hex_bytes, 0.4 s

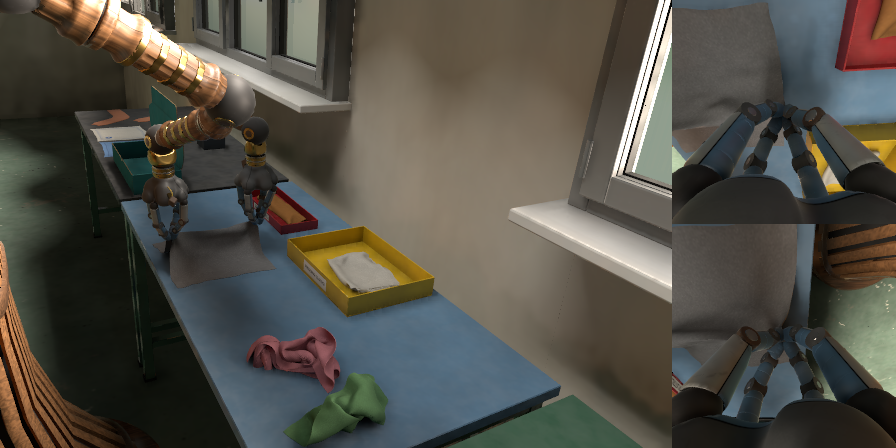R -445 707 1487, 1 100 4, -94 0 33, 4, tips 0 -12 179, 11 -2 180, -1 12 180, -14 2 180. L -208 707 1636, 2 100 3, 32 -3 95, 3, tips 0 9 181, 13 1 180, -1 -14 180, -9 -2 183. Base. Camera 808, 2 40 92, 100 -6 0

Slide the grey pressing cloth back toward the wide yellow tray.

8217FB5A280F7687E8FFF8008008008008008008008008008008008007B87C759D7748027E3FFF800800800800800800800800800800800800800800800
